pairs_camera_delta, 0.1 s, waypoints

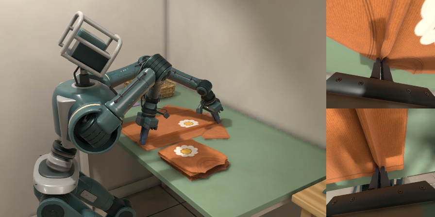R -91 146 1723, -21 95 22, 54 30 -79, 4. L 270 60 1938, 37 75 54, -53 -30 79, 5. Base. Camera 1579, -1 -93 -36

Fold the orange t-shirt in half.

R: position x=+0 y=-13 z=-5 rotation rx=-0.1 ry=-0.4 rz=+0.0 grip=+1 | L: position x=+0 y=-13 z=-4 rotation rx=+0.0 ry=-0.3 rz=+0.3 grip=-5 | base forward=+0 left=+0 turn_left=+0.0
